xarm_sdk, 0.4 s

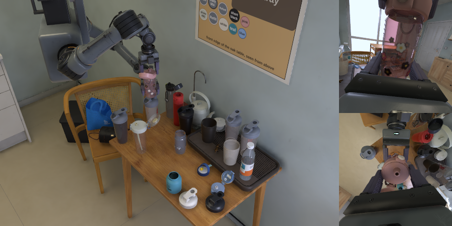R 399 -85 446, -1 0 -100, 99 13 -1, 71. L 398 -101 337, -7 -98 18, -100 8 0, 70. Base. Camera 194 -1639 1410, 15 77 -62, 98 -21 -2
right.set_servo_cartesian([398.8, -85.5, 446.3, -179.7, -0.3, 97.6])
right.set_gripper_position(641)
left.set_servo_cartesian([397.6, -101.5, 336.9, 0.5, -79.9, 85.1])
left.set_gripper_position(632)
base.move(0.0, 0.0, 0.0)

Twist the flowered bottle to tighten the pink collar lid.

right.set_servo_cartesian([397.9, -84.5, 446.6, -179.8, -0.2, 52.5])
right.set_gripper_position(550)
left.set_servo_cartesian([400.0, -101.8, 337.5, -0.5, -79.9, 94.2])
left.set_gripper_position(543)
